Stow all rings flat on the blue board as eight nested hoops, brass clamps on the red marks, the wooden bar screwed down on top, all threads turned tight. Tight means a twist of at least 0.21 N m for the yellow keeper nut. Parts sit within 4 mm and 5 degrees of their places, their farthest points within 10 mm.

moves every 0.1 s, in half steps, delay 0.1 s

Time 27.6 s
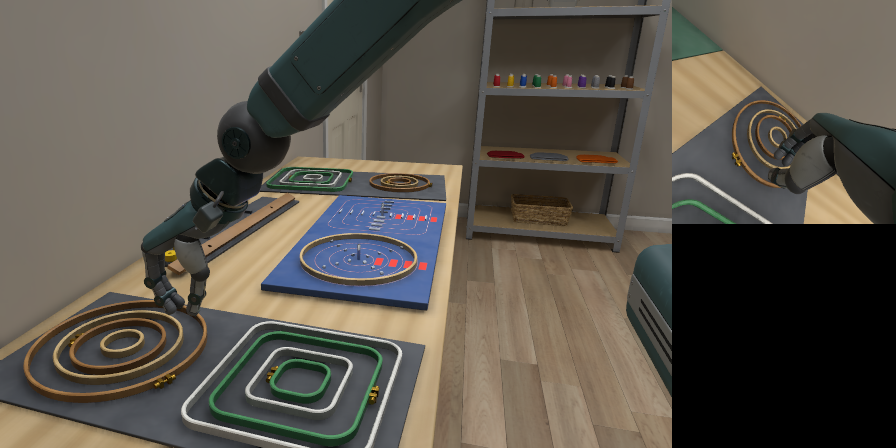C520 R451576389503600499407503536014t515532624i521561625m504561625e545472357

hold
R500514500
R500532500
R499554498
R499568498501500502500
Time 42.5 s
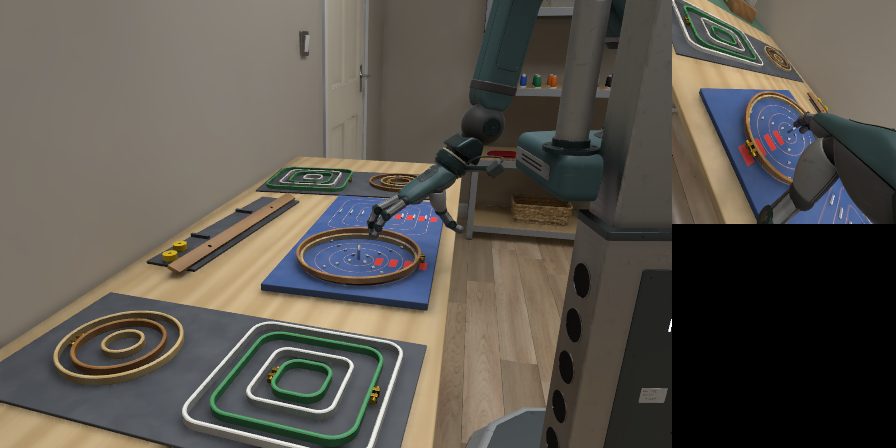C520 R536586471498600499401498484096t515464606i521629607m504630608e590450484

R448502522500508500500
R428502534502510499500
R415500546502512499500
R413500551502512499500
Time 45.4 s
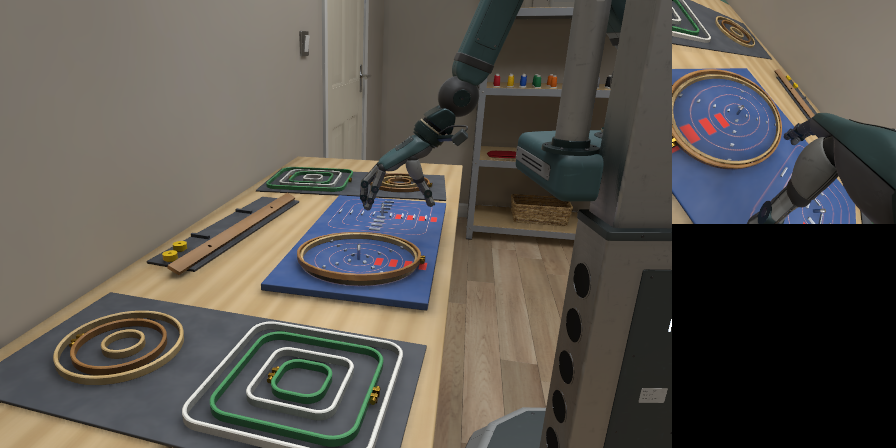C520 R531576494502600500400502505096t515480619i521602625m504605625e598444495

R516500507t500510504i500490500m500488500
R505500502t500513503i500489500m500488500
Rt500511502i500489500m500488500
Rt500513501i500489500m500488500
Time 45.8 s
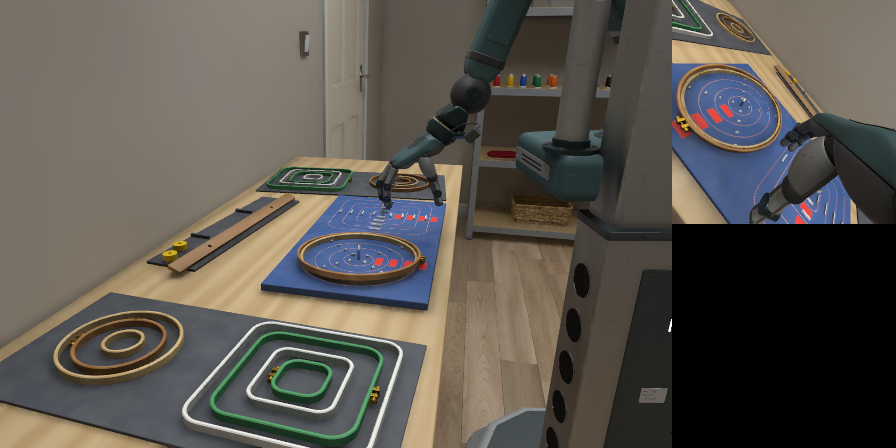C520 R536576496503600500400503506082t515491624i521587626m504590625e600442496

Rt500512500i500489500m500488500
Rt500511500i500488500m500488500
Rt500510500i500487500m500488500
Rt500511500i500488500m500488500
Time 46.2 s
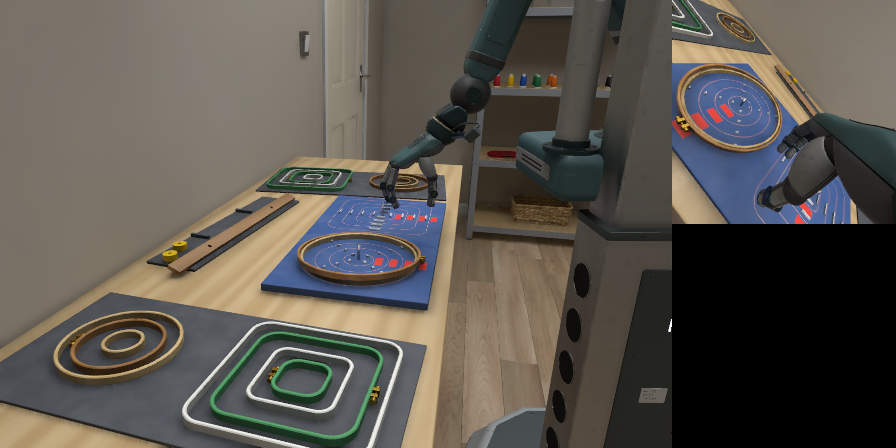C520 R536576496504600500400504506052t515506625i521572626m504574625e600442496

Rt500511500i500493500m500495500
Rt500511500m500494500 B495500498
Rt500512500 B485500495
Rt500513500 B473500490
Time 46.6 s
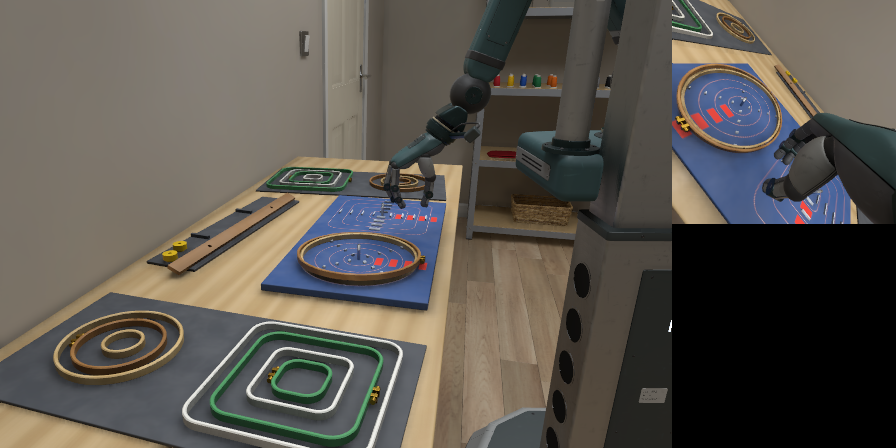C520 R536576496504600500400504506029t515519625i521562626m504564626e600442495

Rt500503499i500498499m500498499 B462501485
Rt501506498i500495498m500498499 B452501481
Rt500501500i500499500m500500499 B444501479
Rt501507499i500497499m500499499 B438501478
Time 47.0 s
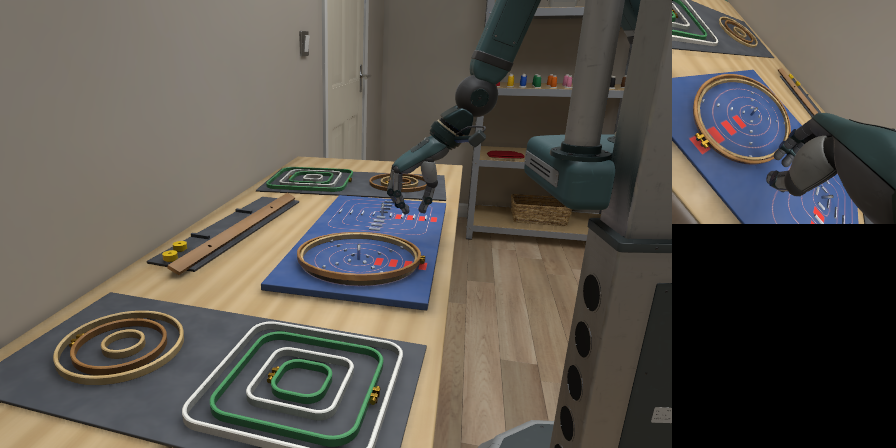C520 R536576485504600500401504510016t515529624i521559625m504560625e601442482

R500500500t501512497i500495498m500497499 B435502476
Rt501514496i500492497m500496499 B434502476
B436501478
Rt499493503i500507503m500504502 B440501481
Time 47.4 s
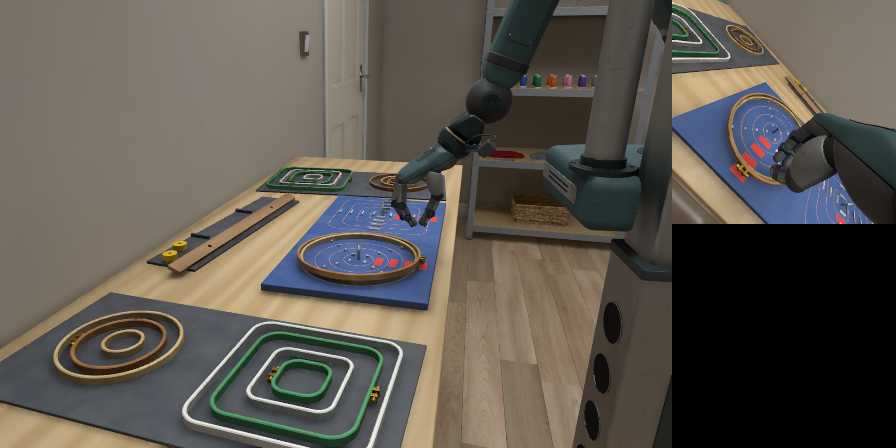C520 R536576467504600500401504516004t516538622i521555623m504558624e600442457

Ri500508503 B446501481
B454501483
Rm500501500 B465501487
B476501492
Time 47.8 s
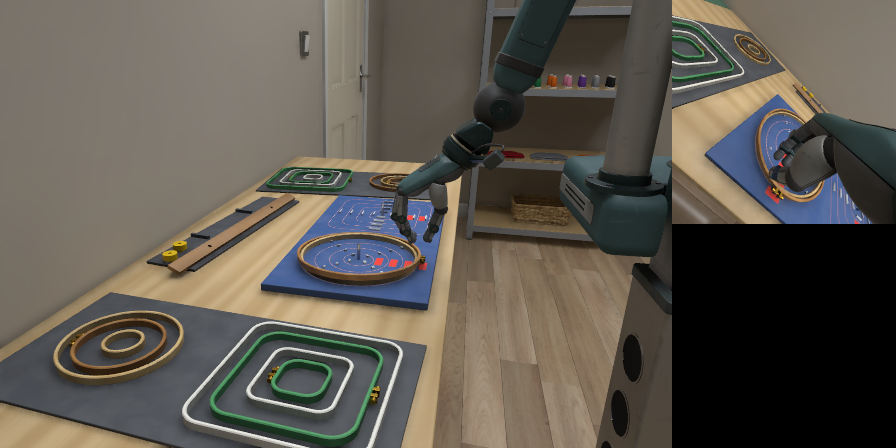C520 R534576448504600500403504522010t515535624i521560625m504560625e597442436

R501500502t500499500 B488500497
B493500500
B488500500
B475500498
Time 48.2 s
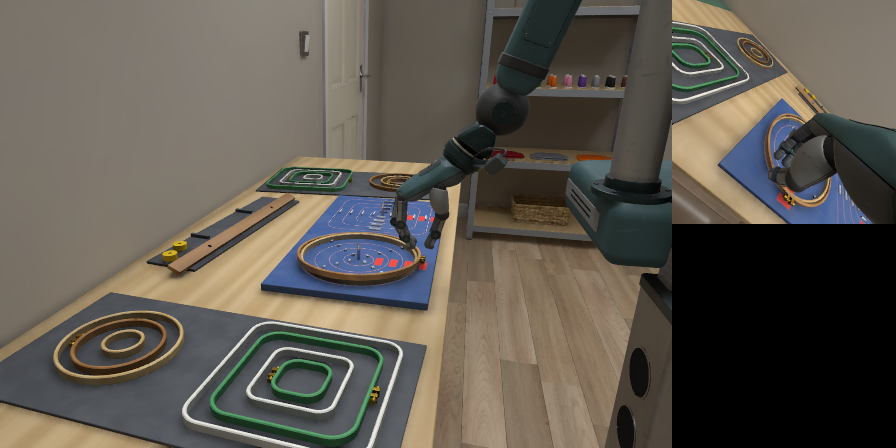C520 R533576442503600499403504524013t515533624i521561626m504561625e596442430

B463500496
B452501495
B444501494
B439501495
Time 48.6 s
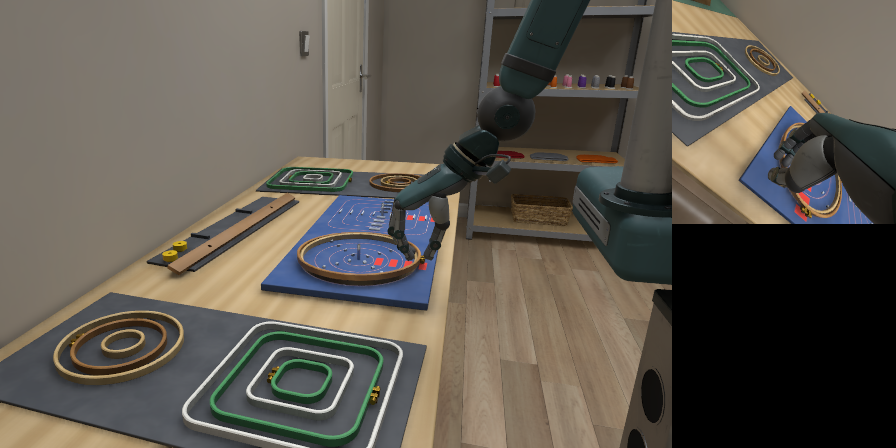C520 R530576429503600499403504525013t515533624i521561626m504561625e594442416

B436500495
B434500494
B436501493
B440501493
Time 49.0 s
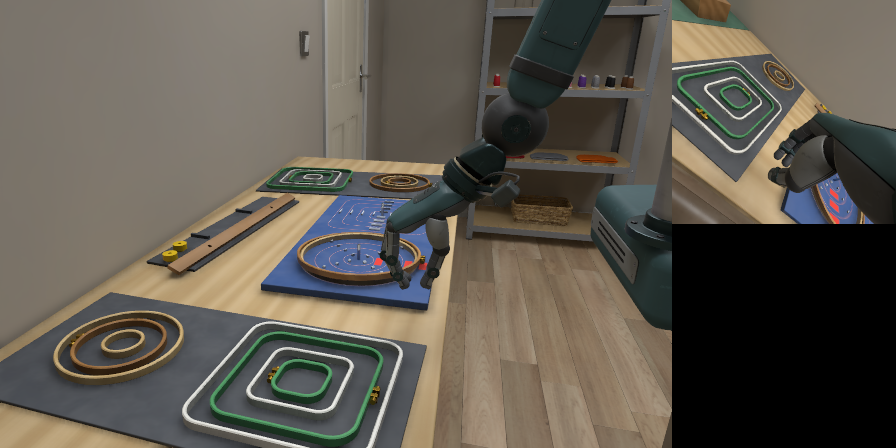C520 R525576404503600499404504527013t515533624i521561626m504561625e588442390

B446500496
B455500497
B465500496
B476500497
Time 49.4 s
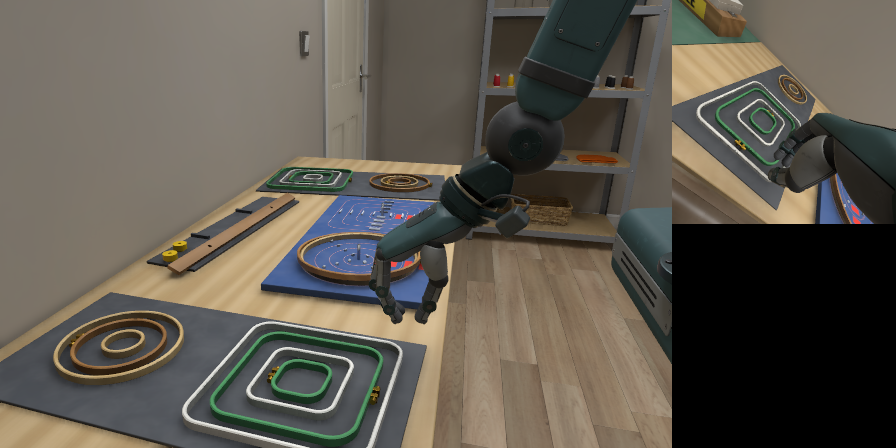C520 R520576382504600499404504528013t515533624i521561626m504561625e583442368

B488500499
hold
hold
hold
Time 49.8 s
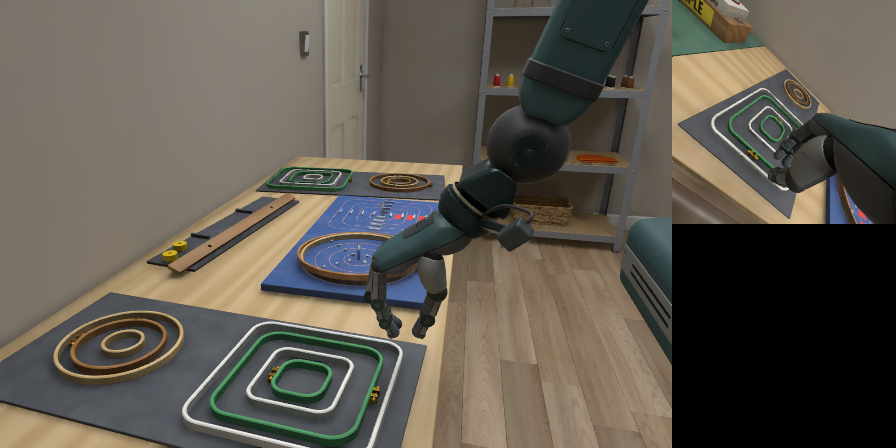C520 R519576376504600499404504529013t515533624i521561626m504561625e581442361

hold
hold
hold
hold
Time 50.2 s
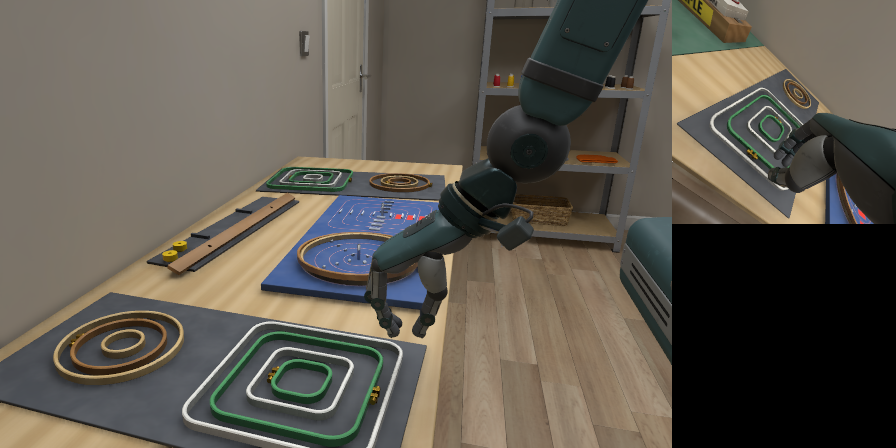C520 R519576377503600499404504529013t515533624i521561626m504561625e581442362

hold
hold
R499512503
R495526504
R492546507500502500500
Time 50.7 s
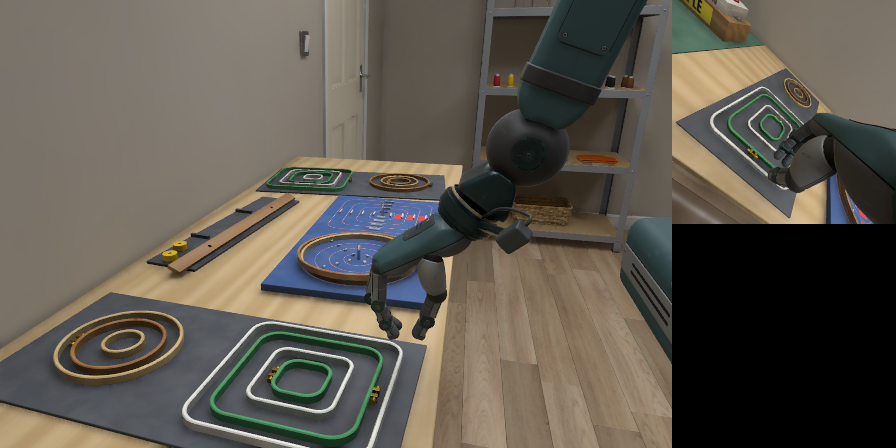C520 R519577377503600499404503529013t515533624i521561626m504561625e581443362

R491562510
R494562507501502502500
R497550503
R503536501
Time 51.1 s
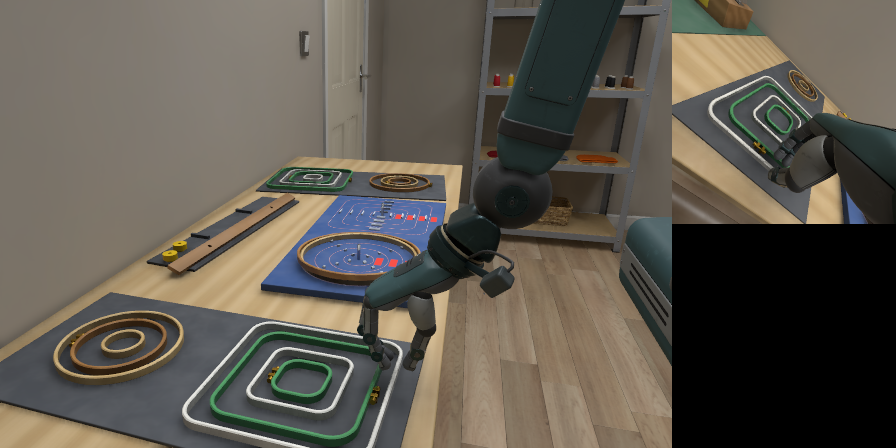C520 R517590379503600499405503530013t515533624i521561626m504561625e570451366

R506524498
R509516496
R511512496
hold
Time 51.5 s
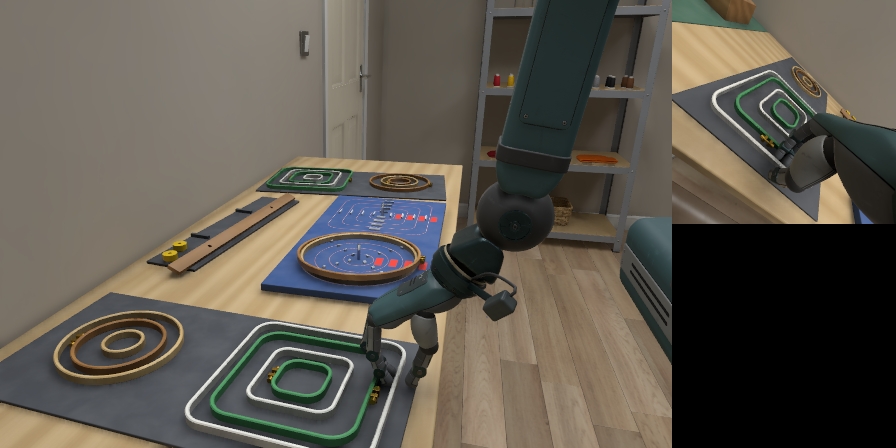C520 R518594378502600499405502530013t515533624i521561626m504560625e565455367

Rt500505500i500494500m500496501
hold
Rt500505500i500493499m500495500
Rt500504500i500500499m500495500
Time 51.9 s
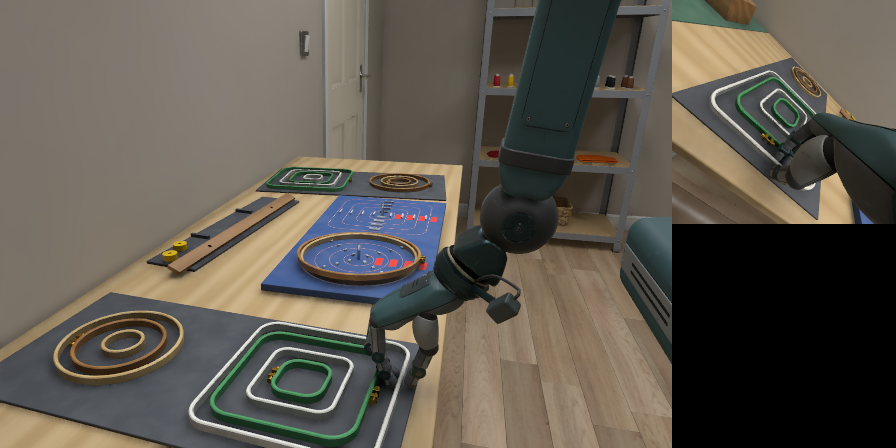C520 R518595378502600500405502530005t515537624i521557626m504557626e565455367

Rm500495500
Rt500501500i500498500m500499500
Rt501507498i500494499m500498499
Rt501513495i499490497m500497497
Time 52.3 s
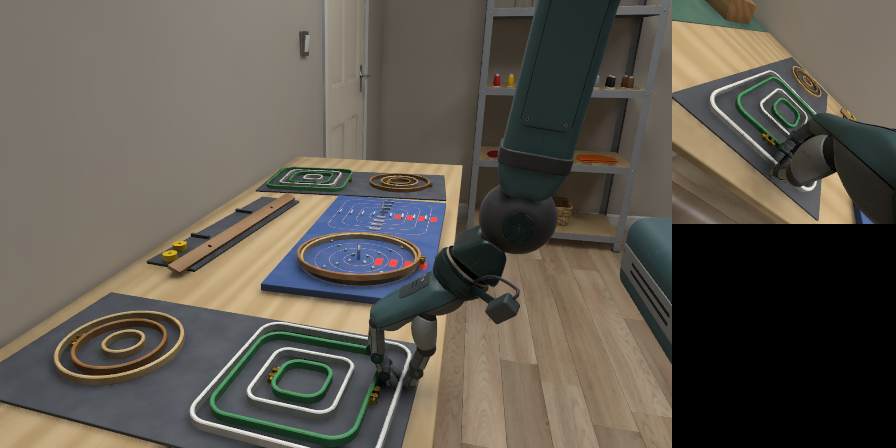C520 R518595378502600499405502530003t515538625i521556626m504555626e565456367

Rt502516494i499489496m500495497
R504504499500500500500
R502502499i499489496m501494498
R500494500501500502500
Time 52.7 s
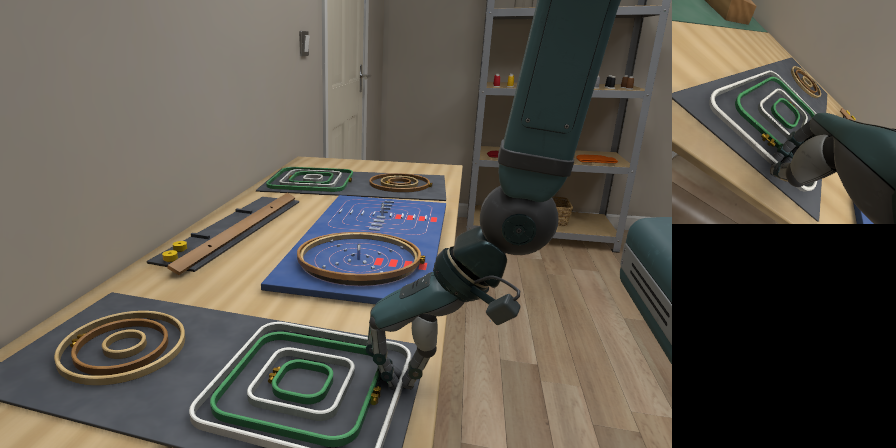C520 R518595378502600499405502530000t515539624i521554625m504555625e565456367

R499482503502500506500
R497466503504500509500
R496454501504500509500
R496434501503500507500
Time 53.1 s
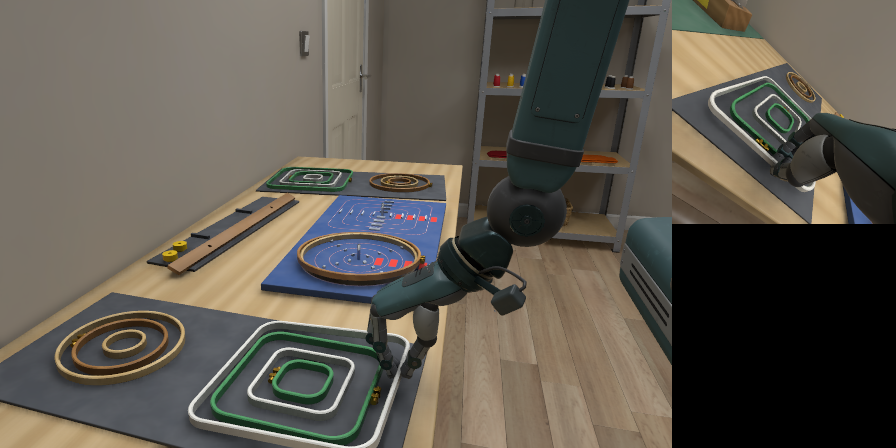C520 R518591378498600501405498530000t515539624i521554626m504554625e567453367

R496416501502500506500
R496410501502500506500
R496418501502500506500
R496440501501500504500
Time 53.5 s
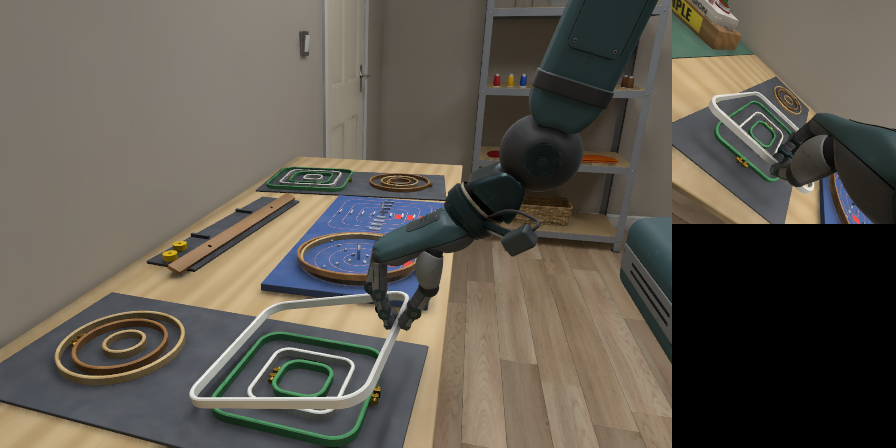C520 R517573379492600503405492530000t515540624i521555626m504555626e581443362

R498462501
R499484498501500502500
hold
R500500500
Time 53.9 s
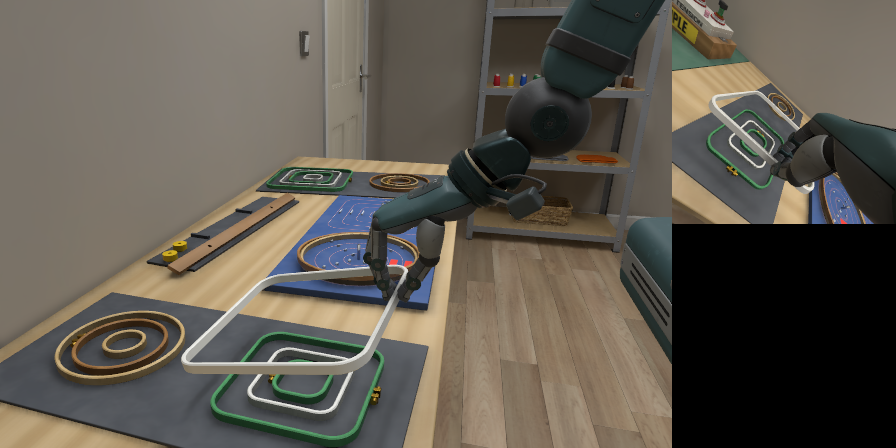C520 R516566379490599503405490530000t515540624i521555626m504555626e589438359

hold
hold
hold
R497498493500498500500
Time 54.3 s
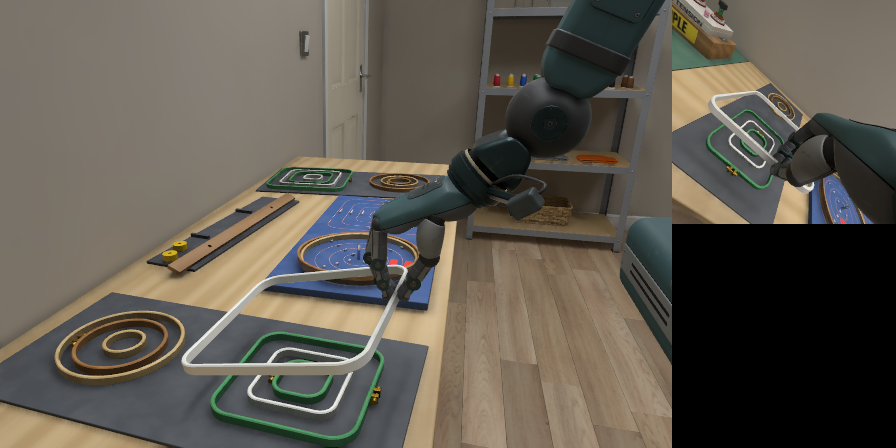C520 R516566379490599503405490530000t515540624i521555626m504555626e589438360

R495496482500496500500
R493494471500492500500
R492492462500490500500
R491492467499492503500
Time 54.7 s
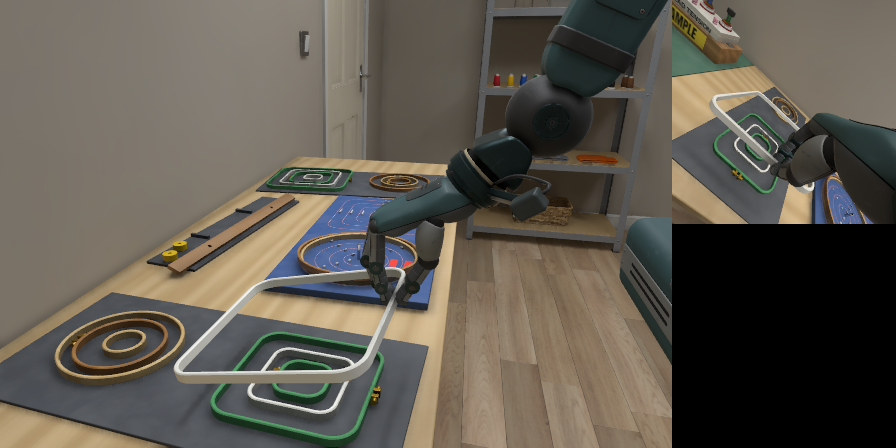C520 R515565375491600503404490526000t515540624i521555626m504555626e590438358

R494494474499494503500
Rt501513495m500493496
hold
R499500498
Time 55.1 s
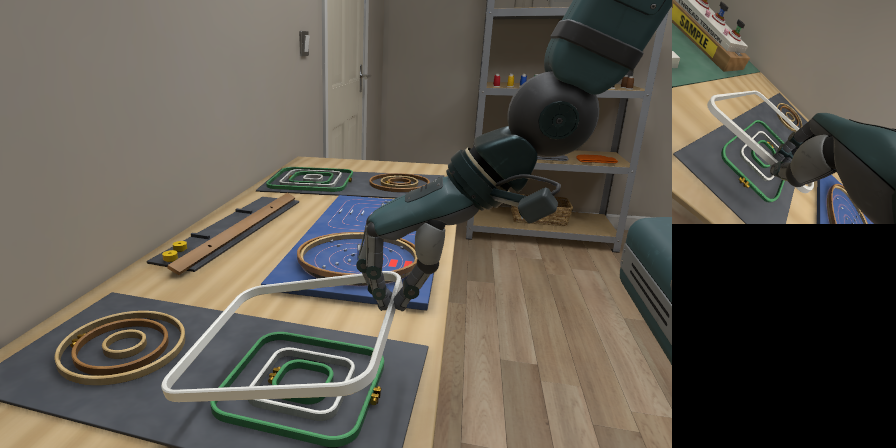C520 R514564371490599502403489523000t515540624i521555626m504555626e590438357

hold
hold
hold
B502500500
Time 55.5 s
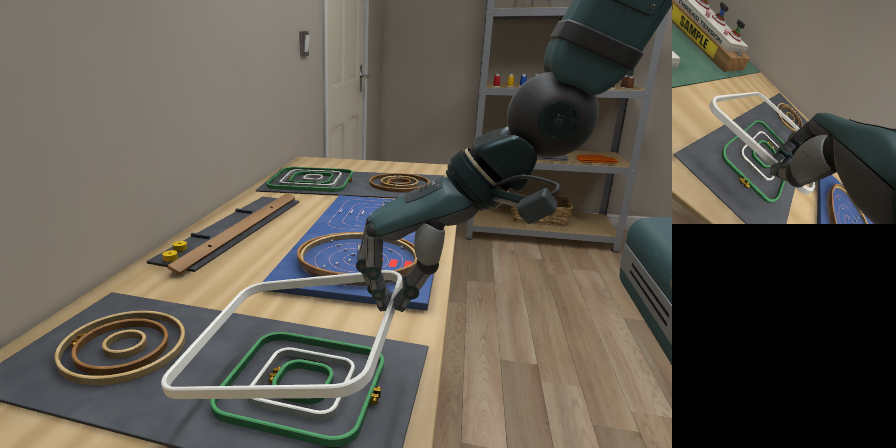C520 R514564370490599502403489523000t515540624i521555626m504555625e590438357

B506500501
B512500501
B520500501
B527500500
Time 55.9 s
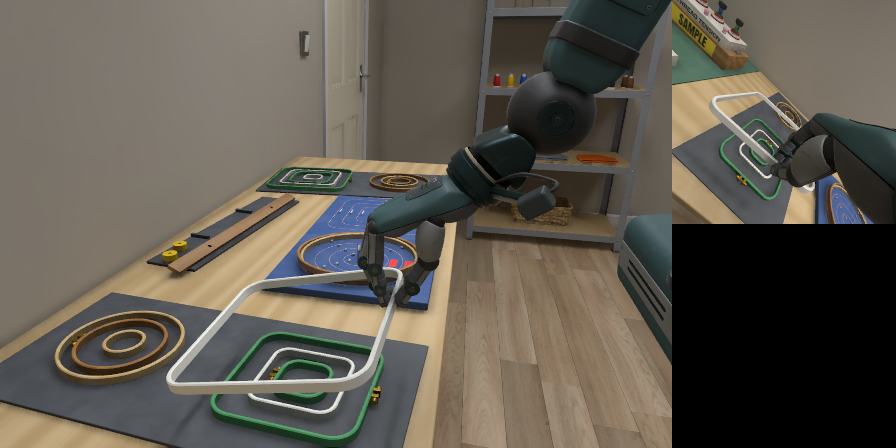C520 R515564373490599502403489522000t515540624i521555626m504555625e591438359

B533500501
B538500501
B545500501
B550500501
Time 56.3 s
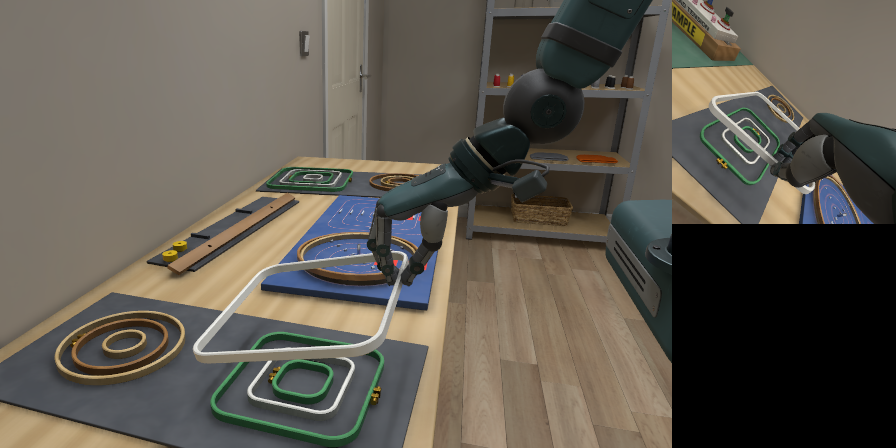C520 R518564388490599502403489522000t515540624i521555626m504555625e594438372

B555500502
B559500502
B563500502
B566500502
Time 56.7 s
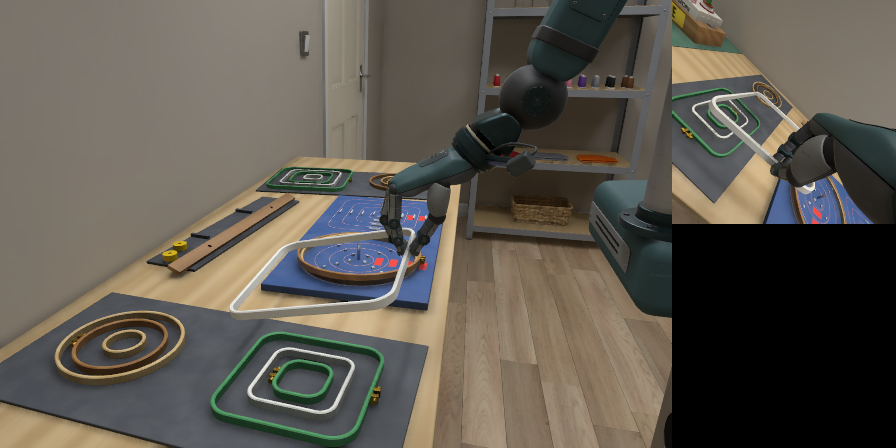C520 R524564411490599502403489522000t515540624i521555626m504555625e600438394

B569500502
B571500503
B573500503
Rt500513496i500488495 B573500503
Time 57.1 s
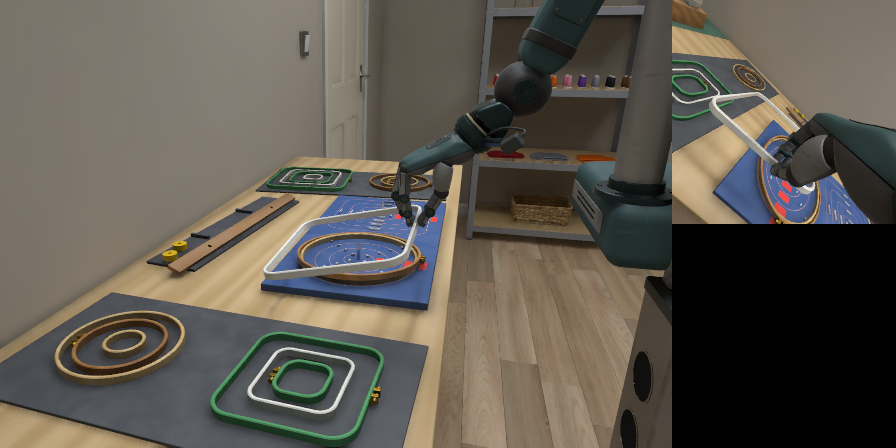C520 R531564439490599502403489521000t515540624i521555626m504555625e607438423

B573500502
B573500502
B572500502
B570500502
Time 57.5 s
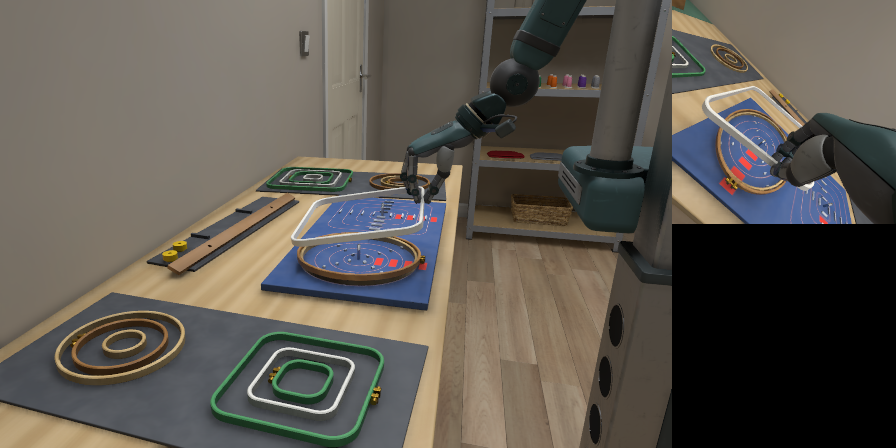C520 R538564469490599502403489521000t515539624i522554626m504555625e614438453

B568500502
B565500502
B562500502
B557500502
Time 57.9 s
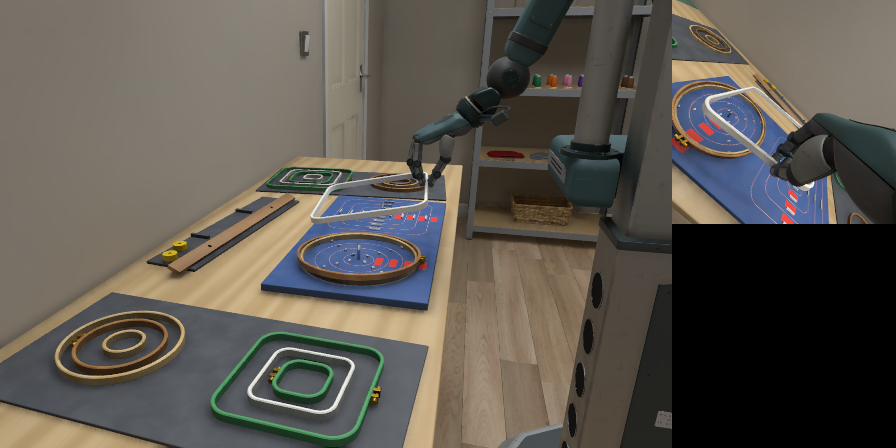C520 R544564497490599502403489520000t515539624i522554626m504555625e620438482

B553500502
B548500502
B542500502
B537500501
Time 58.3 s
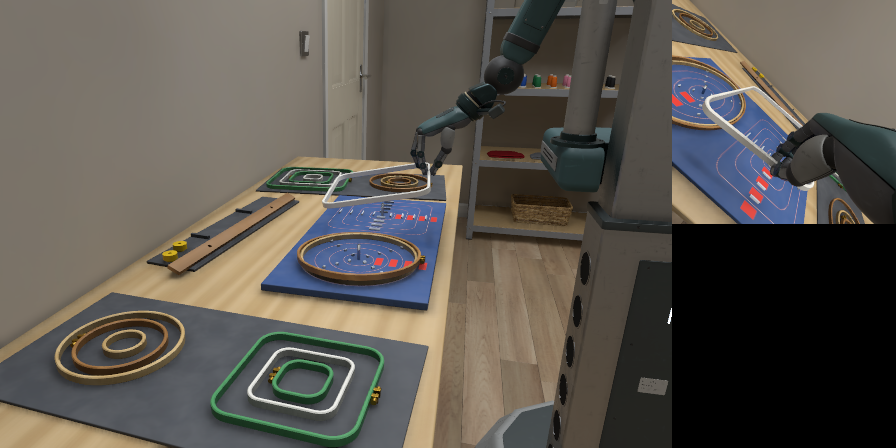C520 R549564516490599502403489520000t515539624i522554626m504555625e625438504

B530500501
B524500501
B517500500
Rt502514495 B511500500
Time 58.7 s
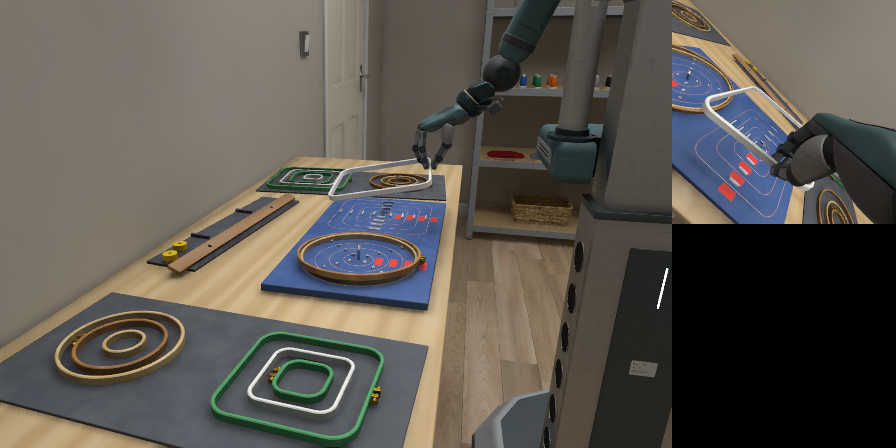C520 R552564530490599502402489519000t515539624i522554626m504555625e628438517

hold
hold
hold
hold
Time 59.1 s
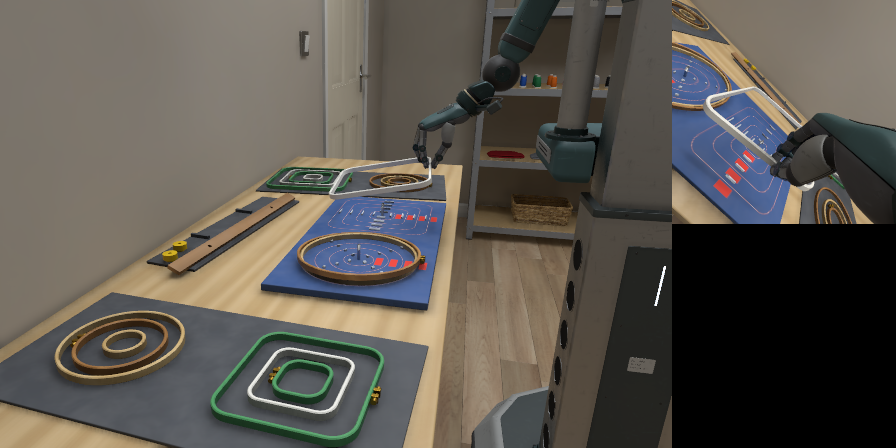C520 R552564531490599502402489519000t515539624i522554626m504555626e629438520

hold
hold
hold
R501512502498502501500
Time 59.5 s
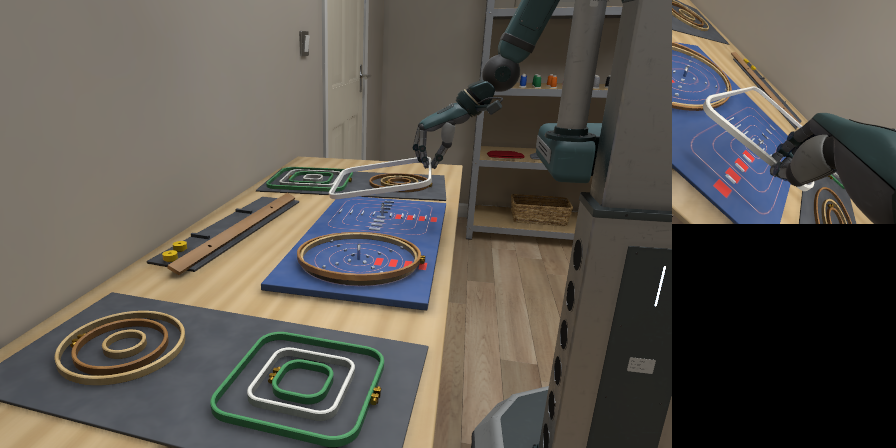C520 R552564531490599502402489519000t515539624i522554626m504555625e629438520

R501528504496504501500
R501550508494508502500
R500564511493512503500
R501562508494508502500
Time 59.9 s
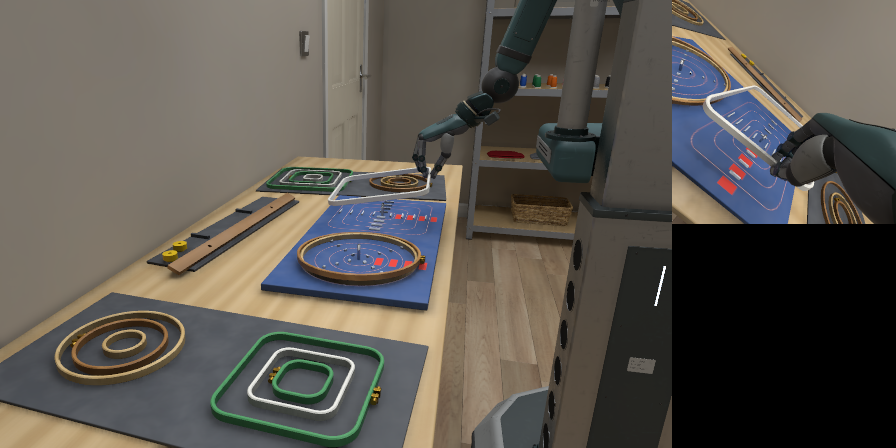C520 R552572532489599499404489524000t515540624i522554626m504555625e623441522

R502550506496504501500
R503542501497502499500
R503538501498502494500
R502534499498500494500
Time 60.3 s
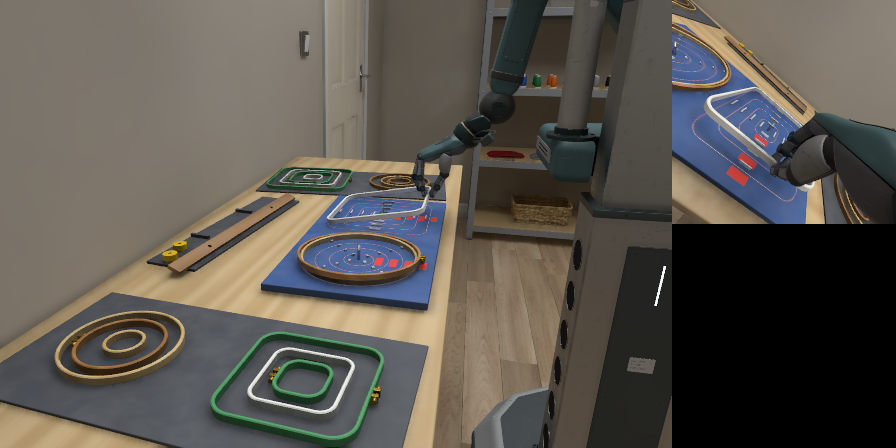C520 R552583533490599497404491528000t515540624i522554626m504555625e611448525

R502530499500500494500
R502524499500500494500
R502522499498500494500
R502520499499500496500
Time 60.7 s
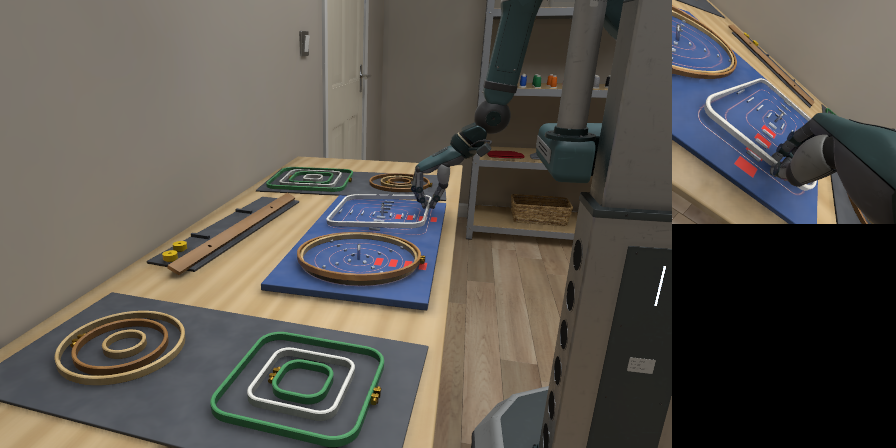C520 R553588533494600496404495528000t515539624i522554625m504554625e606452526

R502516499499500496500
R502508499
hold
hold
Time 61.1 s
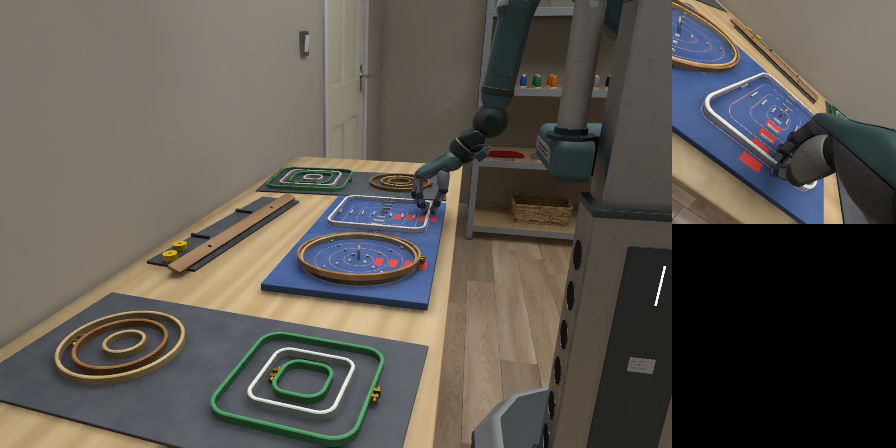C520 R553592533497600496404498528000t515539624i522553625m504554625e604454526

hold
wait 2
R501500497500498500500t502511496i498492497m500496498
Rt501504499i499497499m500498499
Rt500499500i500501500m500501500
